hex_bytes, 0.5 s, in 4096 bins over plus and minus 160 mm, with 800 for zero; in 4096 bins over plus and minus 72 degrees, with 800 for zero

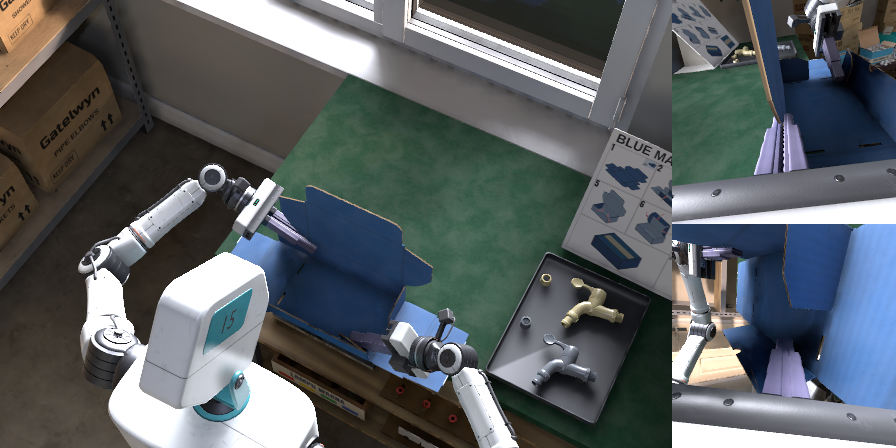R -21 1783 820, -75 52 42, 45 86 -25, 0. L -112 1753 1029, 82 34 -46, -49 0 -87, 2. Base. Camera 2549, -3 85 53, 100 3 0

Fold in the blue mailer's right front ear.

92083868D800800800FFF800800800800800800FF0800800800
